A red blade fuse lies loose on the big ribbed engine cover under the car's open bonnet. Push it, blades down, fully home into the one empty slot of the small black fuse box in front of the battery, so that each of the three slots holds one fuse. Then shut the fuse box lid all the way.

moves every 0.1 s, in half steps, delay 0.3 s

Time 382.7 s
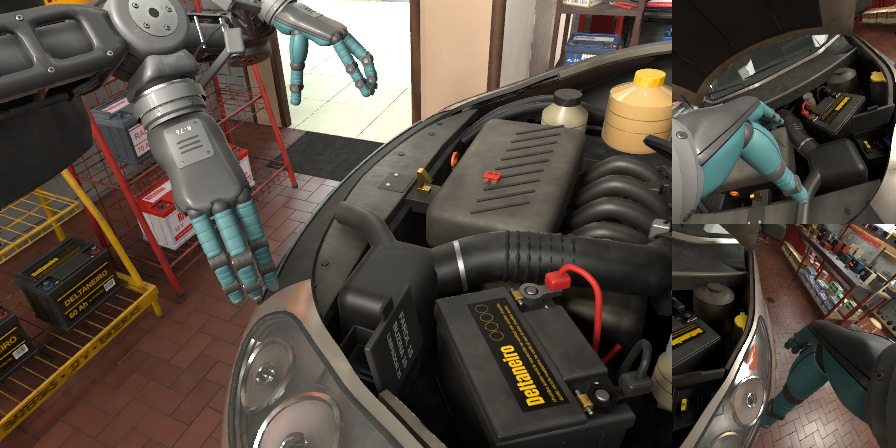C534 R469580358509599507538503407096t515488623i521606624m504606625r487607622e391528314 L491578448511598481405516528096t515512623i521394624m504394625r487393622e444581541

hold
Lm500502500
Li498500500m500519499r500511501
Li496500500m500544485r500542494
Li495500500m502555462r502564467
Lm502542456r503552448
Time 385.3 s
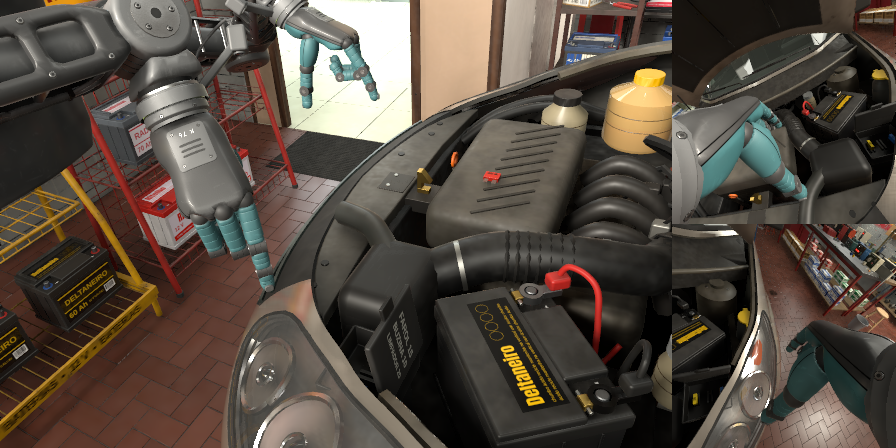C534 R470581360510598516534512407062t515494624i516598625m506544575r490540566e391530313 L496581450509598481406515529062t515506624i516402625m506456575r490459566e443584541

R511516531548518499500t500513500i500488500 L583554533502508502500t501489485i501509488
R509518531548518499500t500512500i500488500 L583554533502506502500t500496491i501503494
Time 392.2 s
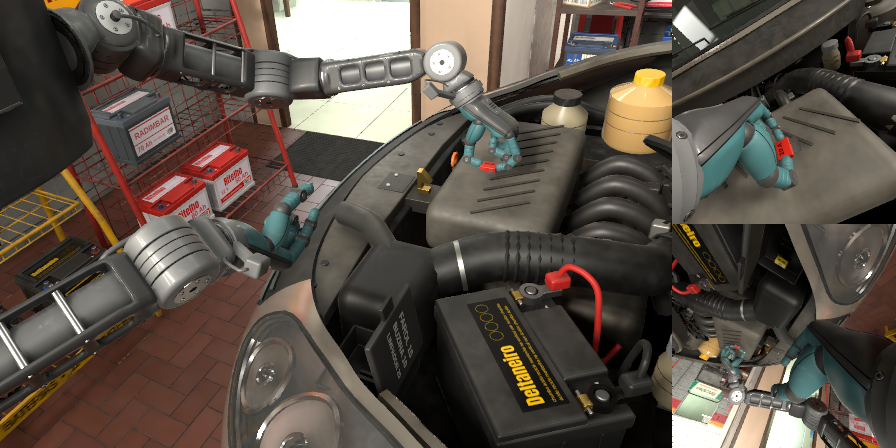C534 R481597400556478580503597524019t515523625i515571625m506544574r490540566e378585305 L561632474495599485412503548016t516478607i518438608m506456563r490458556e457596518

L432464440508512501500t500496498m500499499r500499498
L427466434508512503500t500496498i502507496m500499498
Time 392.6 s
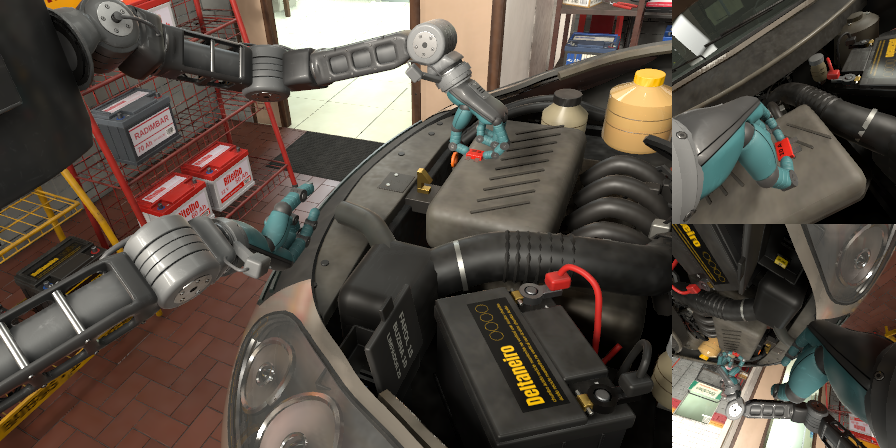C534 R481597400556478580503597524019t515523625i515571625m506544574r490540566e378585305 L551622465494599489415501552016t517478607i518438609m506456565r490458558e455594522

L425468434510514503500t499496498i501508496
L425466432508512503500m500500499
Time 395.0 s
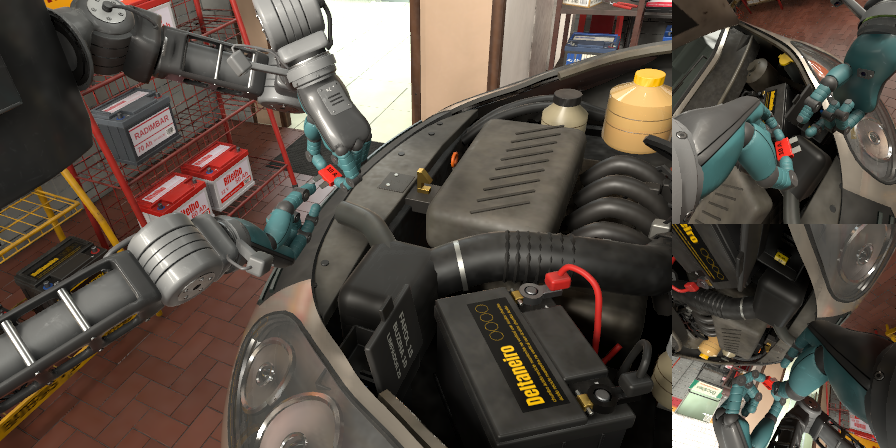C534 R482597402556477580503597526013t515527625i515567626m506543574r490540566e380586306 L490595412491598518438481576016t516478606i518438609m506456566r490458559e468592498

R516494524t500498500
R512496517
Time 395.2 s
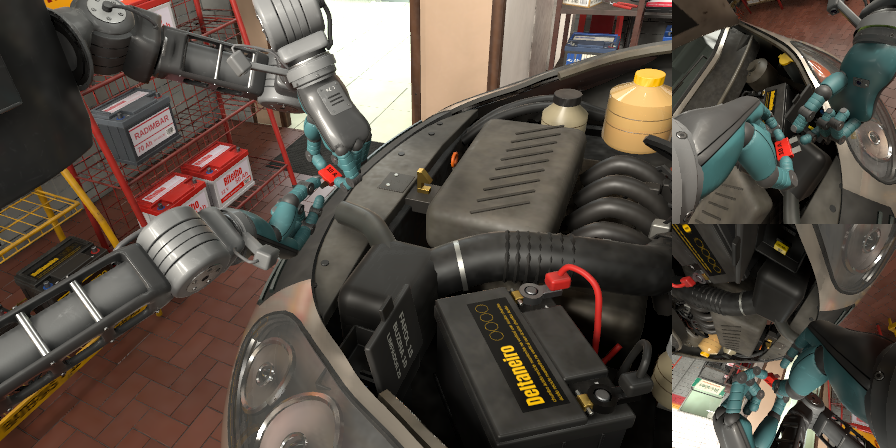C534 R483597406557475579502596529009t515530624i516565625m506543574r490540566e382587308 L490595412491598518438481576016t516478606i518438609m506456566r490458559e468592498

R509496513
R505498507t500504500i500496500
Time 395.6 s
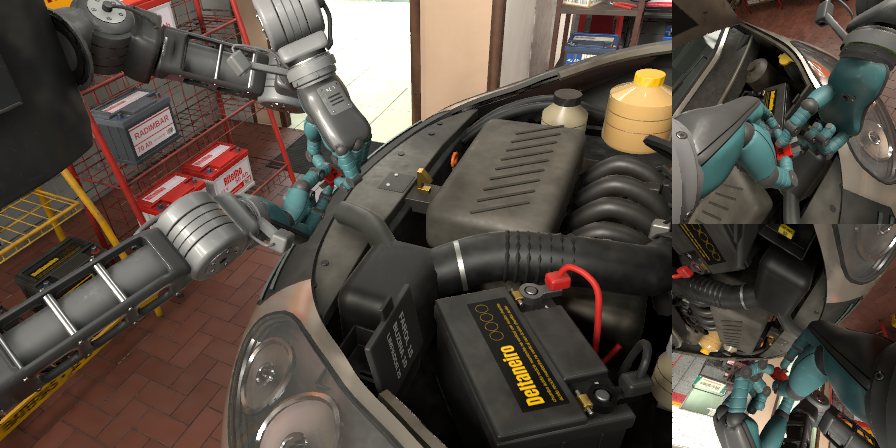C534 R487595411556475579502596529011t515528624i515565625m506543575r490540566e387586312 L490595412491598518438481576016t516478606i518438609m506456566r490458559e468592498

R500500500t500504500i501496500
Ri501496500
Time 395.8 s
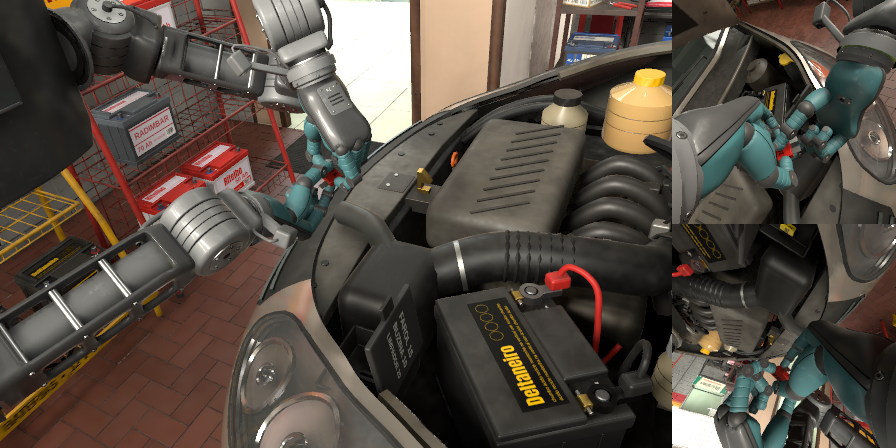C534 R487595412557475579502596529010t515529624i515565625m506543575r490540566e388586312 L490595412491598518438481576016t516478606i518438609m506456566r490458559e468592498

Rt500504500
Rt500504500i500496500
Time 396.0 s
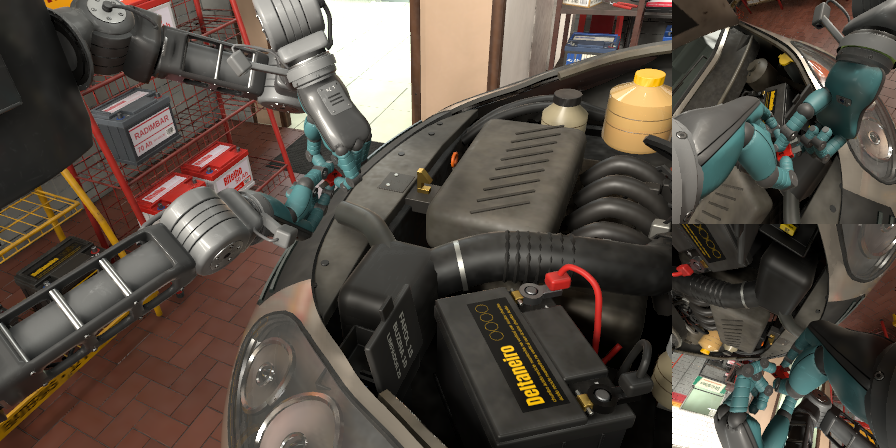C534 R487595412557475578502596529006t515532624i515562625m506543575r490540566e388586313 L490595412491598518438481576016t516478606i518438609m506456566r490458559e468592498

Rt500499500i500496500
Ri500496500
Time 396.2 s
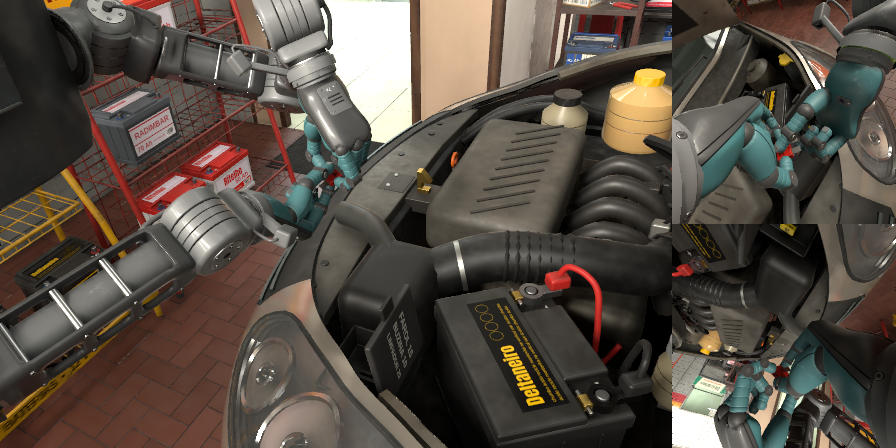C534 R487595412557475578502596529003t515534624i516560625m506543575r490540566e388586313 L490595412491598518438481576016t516478606i518438609m506456566r490458559e468592498

Rt500503499i500498499m500500499r500500499
Rt501509498i501495498m500500498r500500498
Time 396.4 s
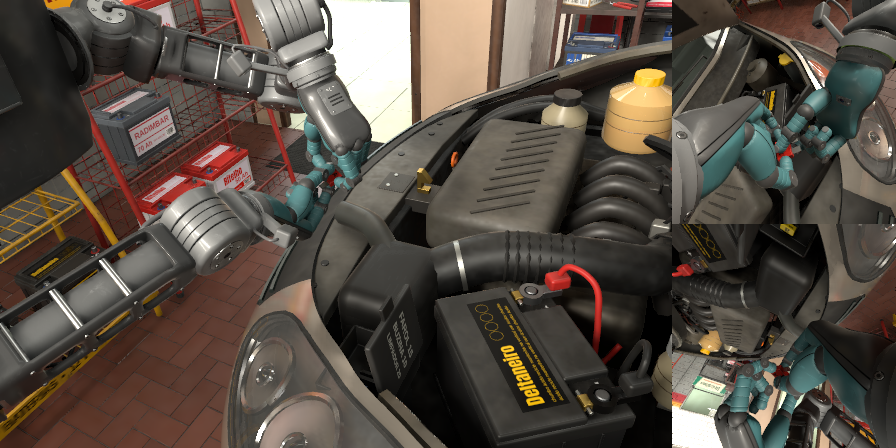C534 R487595412557475578502596529001t515535624i516558625m506543575r490540566e388586313 L490595412491598518438481576016t516478606i518438609m506456566r490458559e468592498

Rt501513496i502491496m500500497r500500497
Ri502490496m500500497r500500497
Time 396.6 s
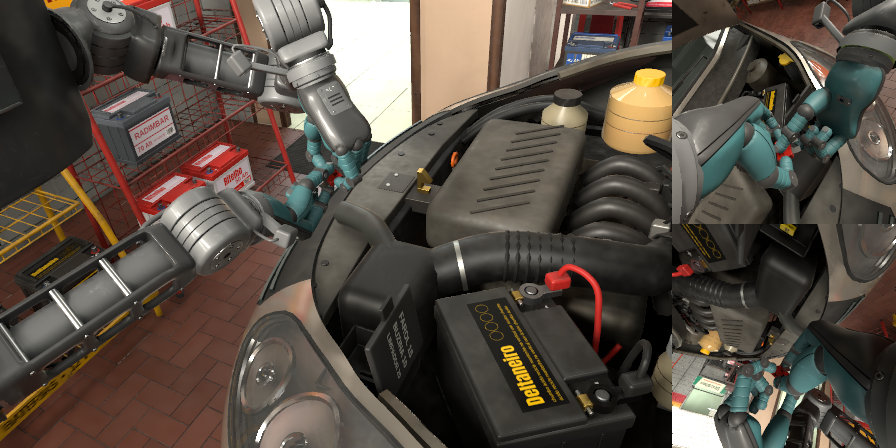C534 R487595412557475579502596529001t515534624i516556626m506543575r490540566e388586313 L490595412491598518438481576016t516478606i518438609m506456566r490458559e468592498

Rm500500497r500500497 Lt501499500m500500501r500500501
Rm500500497r500500497
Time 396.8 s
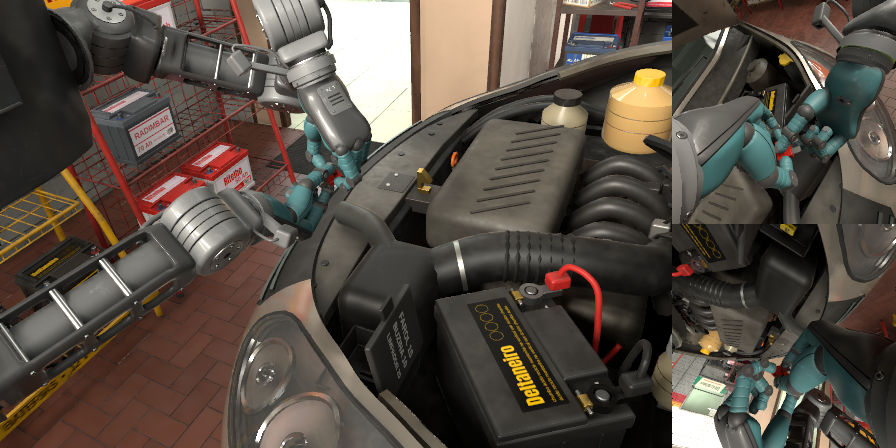C534 R487595412557475578502596529000t515536624i516556625m506544573r490540565e388586313 L490595412491598518438481576016t516478606i518438609m506456566r490458559e468592498

Rm500500497r500500497
Rt501510497m500500497r500500497
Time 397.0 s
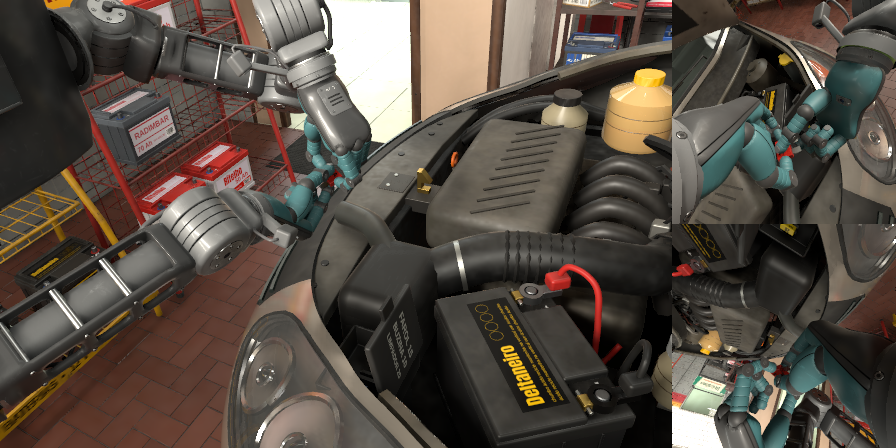C534 R487595412557475578502596529000t516536624i517556625m506544571r490540563e388586313 L490595412491598518438481576016t516478606i518438609m506456566r490458559e468592498

Lt500499500i500503500
Rm500500497r500501497 Lt502503508i498494510m500500501
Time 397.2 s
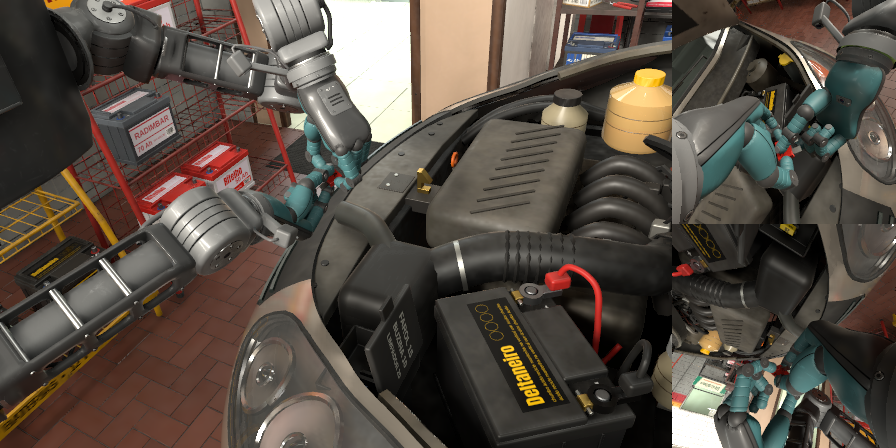C534 R487595412557475579502596529000t515537624i517556625m506544570r490540561e388586313 L490595412491598518438481576016t517478607i518438609m506456567r490458560e468592498

Lt501514515i497476517m500500503r500501502
Lt496526516i497464514m500500506r500501504
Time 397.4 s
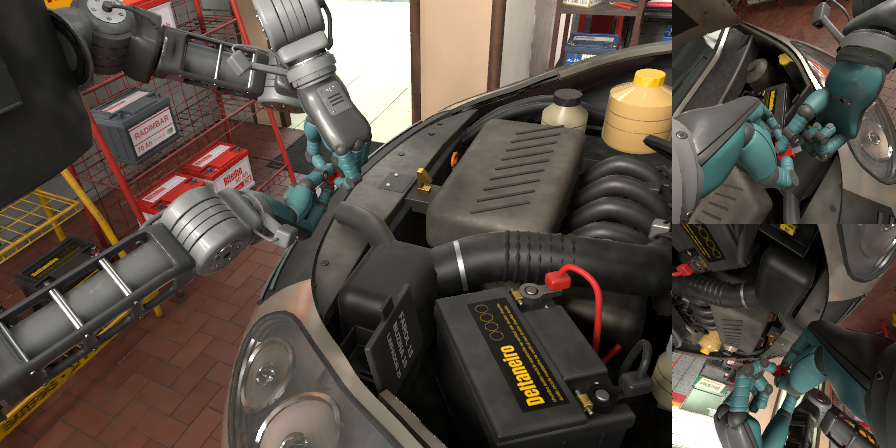C534 R487595412557475579502596529000t515536624i517556625m506544568r490540559e388586313 L490595412491598518438481576016t517478607i518438609m506456567r490458560e468592498

Rm500500497r500501499 Lt498528509i499468505m500500506r500501505
Lt499520501r500501505
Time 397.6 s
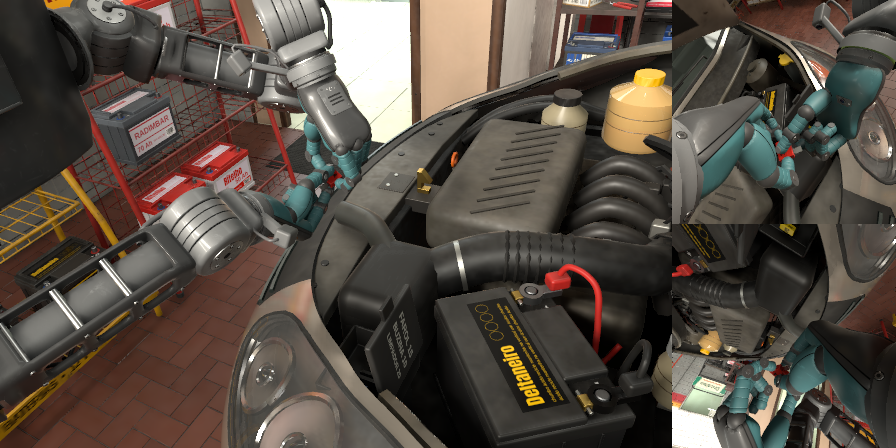C534 R487595412557475579502596529000t515537624i517556625m506544566r490541558e388586313 L490595412491598518438481576019t518480611i517435615m506456568r490458560e468592498

Lt500509499i500492498
Rm500501499r500501499 Lt499504499i500496499r500500501
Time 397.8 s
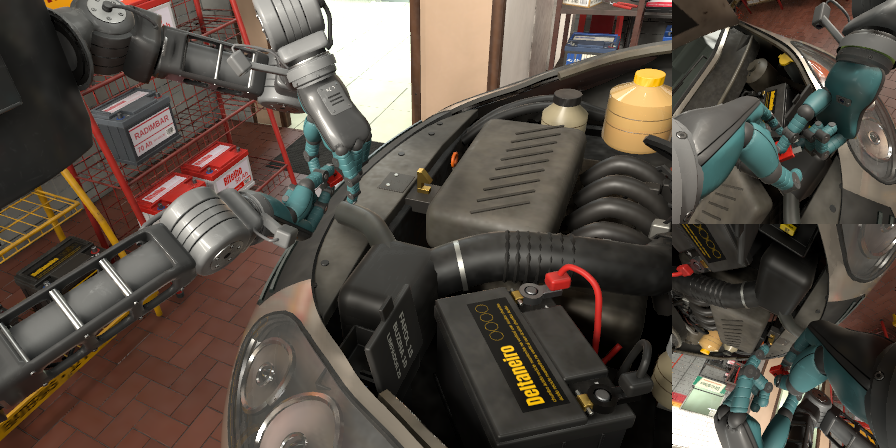C534 R487595412557475578502596529000t515537624i517556625m506544565r490541557e388586313 L490595412491598518438481576050t516497624i515408626m506457572r490459562e468592498

hold
hold
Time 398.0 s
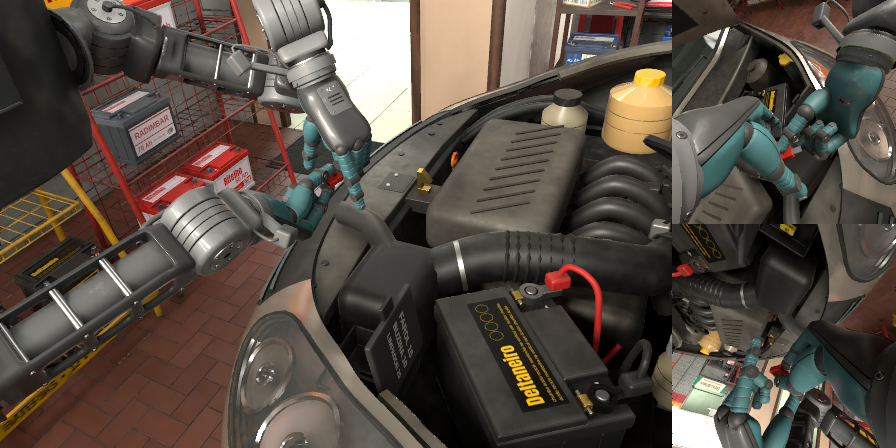C534 R487595412557475578502596529000t515537624i517556625m506544563r490542556e388586313 L490595412491598518438481576067t516509624i515398625m506456574r490460566e468592498

L500500500498498502500
L502498502493498507500t500498501i500502501e499494512
L504498504488496515500t500489501i500512501
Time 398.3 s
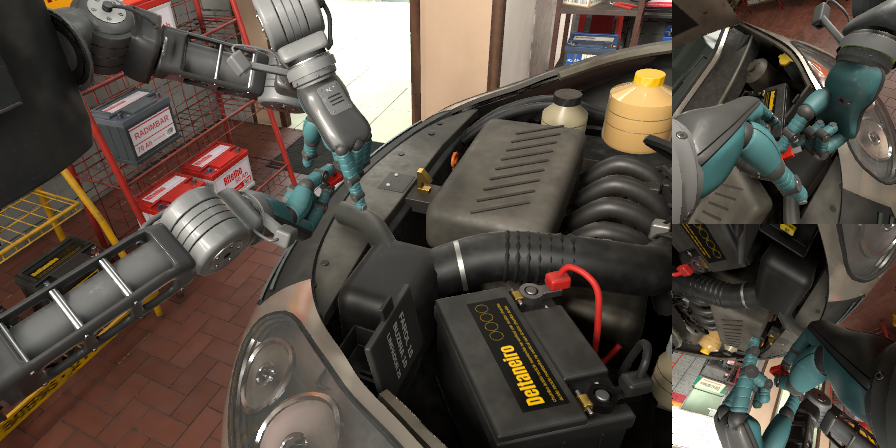C534 R487595412557475578502596529000t515537624i517556625m506545563r490543556e388586313 L490595412491598518438481576071t515512623i515396624m506456574r490460566e468592498

L506496505483494524500t500488501
L505496507477492532500t500487501i500512500
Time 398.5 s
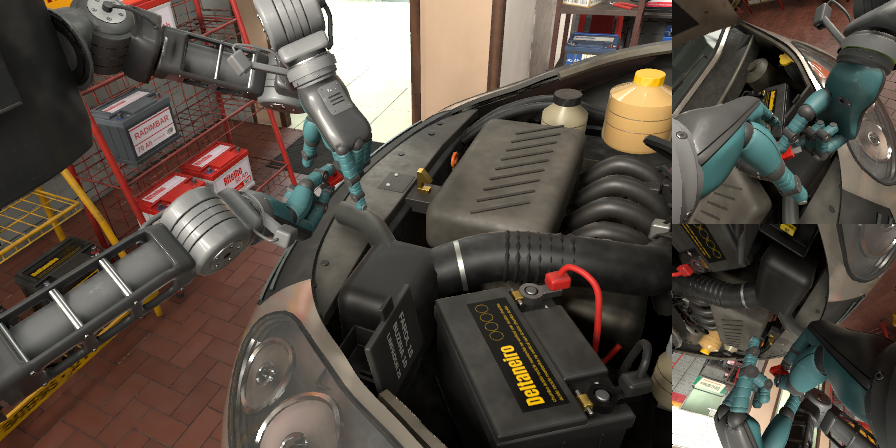C534 R487595412557475578502596529000t515537624i517556625m506545563r490543556e388586313 L490595412490598516437481576071t515512623i515396624m506456574r490460566e468592498

L505494507472492537500i500511500
L507496509472490539500i500512500
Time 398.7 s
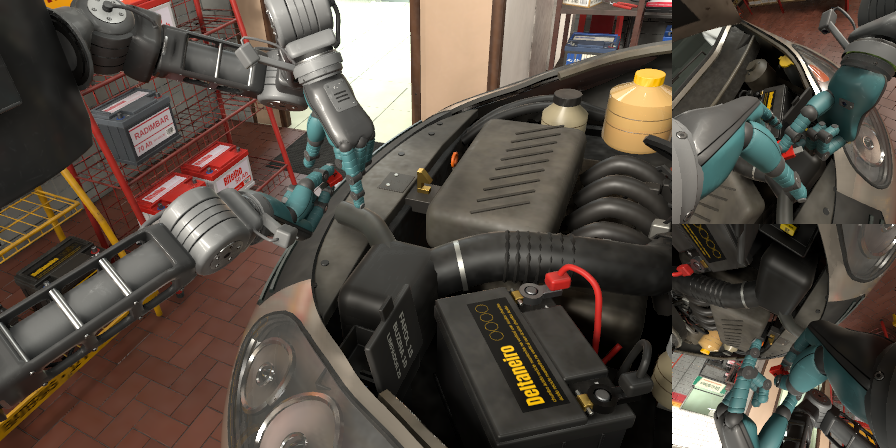C534 R487595412557475579502596529000t515537624i517556625m506545563r490543556e388586313 L490595413483598511437480575062t515507624i515404626m506456574r490460566e467592500

L507496509470490539500t500498498i500512500
L507498509470488539500t500493499i500510500
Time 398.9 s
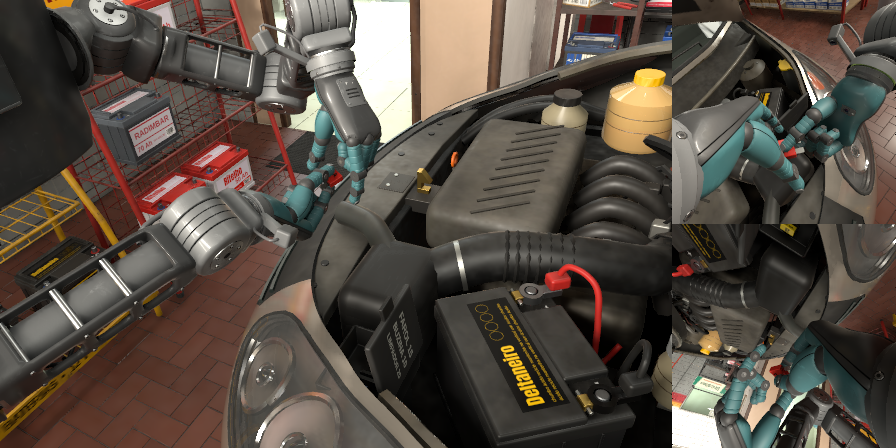C534 R487595412557475579502596529000t515537624i517556625m506545563r490543556e388586313 L490594413470595501438480576050t515498627i515410625m506456574r490460566e466594502

L507502507470488539500t500490500i500505500
L505504507470486537500t500489500i500504500
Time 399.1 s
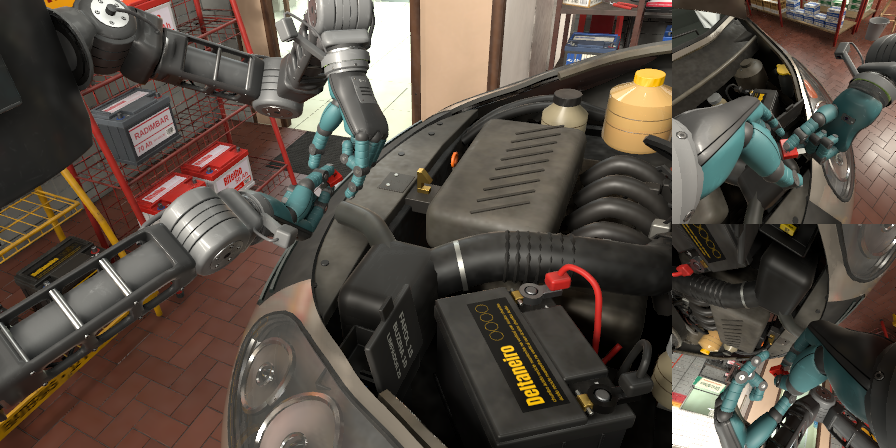C534 R487595412557475579502596529000t515537624i517556625m506545563r490543556e388586313 L491594413456589489438479576044t515496625i515418625m506456574r490460566e464596503

L503504506468486537500t500489500i500502500
L504504504468486537500t500499499i500506499m500500499
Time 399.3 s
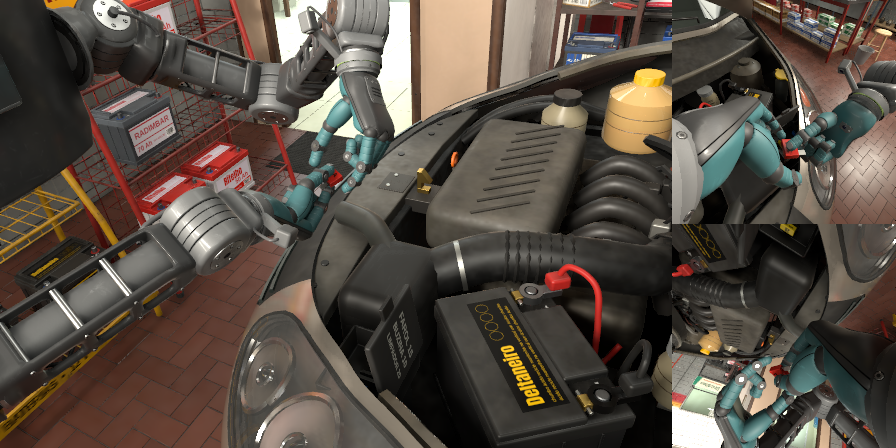C534 R487595412557475579502596529000t515537624i517556625m506545563r490543556e388586313 L491593414444580477438478575037t515492624i515424625m506456574r490460566e461600505

L504506504468486537500t500501500i500501500m500500501
L504506504468486537500t500499500i500502500m500500501
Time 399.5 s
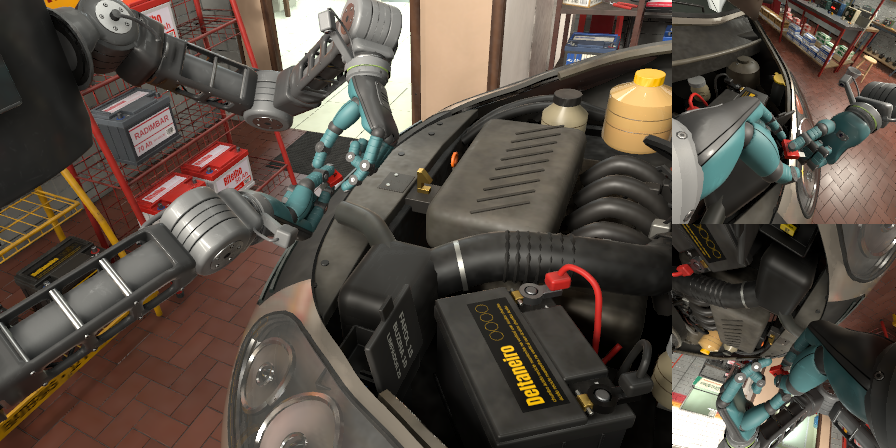C534 R487595412557475579502596529000t515537624i517556625m506545563r490543556e388586313 L491593414435568465437478575029t515485625i515426625m506456574r490460566e458603506

L502508504468486537500t501493499i501505499m500500499r500500499
L500508504468486537500t500499500i500499500m500499500r500501500
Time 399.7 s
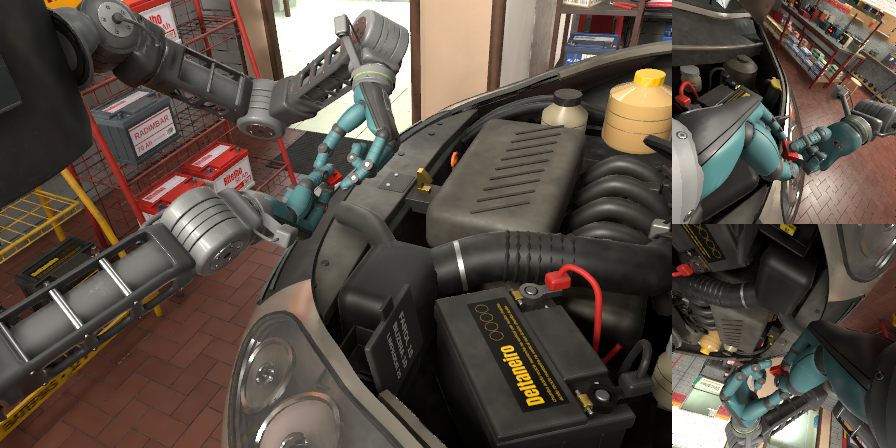C534 R487595412557475579502596529000t515537624i517556625m506545563r490543556e388586313 L491593414429553454436479574025t515483624i515428625m506457574r490460566e454608507

L500508504468486535500t500498500m500499500r500500501
L500510502471488531500m500500501r500500501
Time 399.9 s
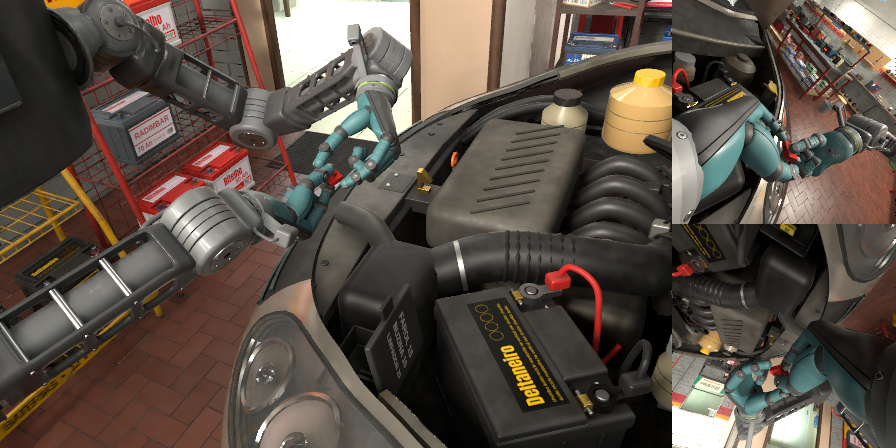C534 R487595412557475579502596529000t515537624i517556625m506545563r490543556e388586313 L491593414425537445436479573026t515483624i515428625m506457575r490460566e449612507

L500508502473490529500
L500506502480492522500
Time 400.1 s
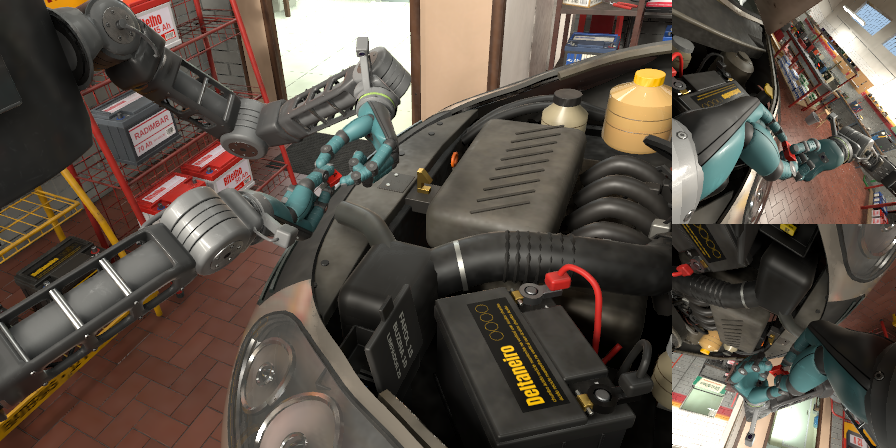C534 R487595412557475579502596529000t515537624i517556625m506545563r490543556e388586313 L491593414424519437434479573023t515480624i516429625m506456574r490460566e443617506

L500504500486494515500
L500502500
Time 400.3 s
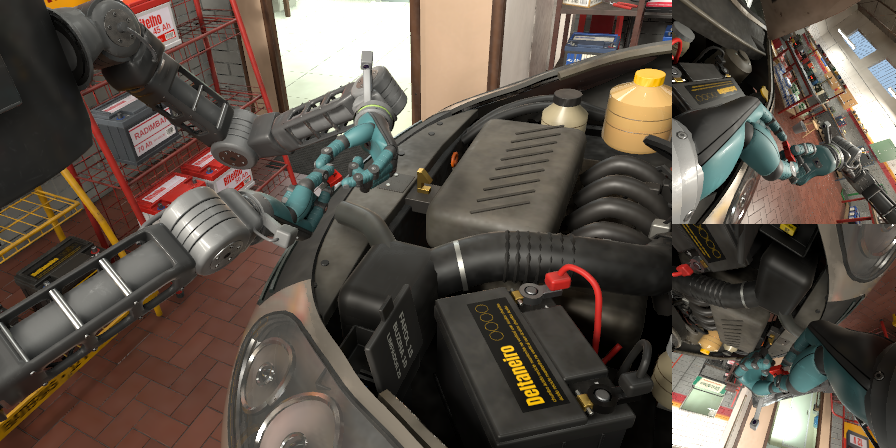C534 R487595412557475579502596529000t515537624i517556625m506545563r490543556e388586313 L491594414426504433434479572023t515480624i515427625m506456574r490460566e438622505

hold
L500500500500500500500
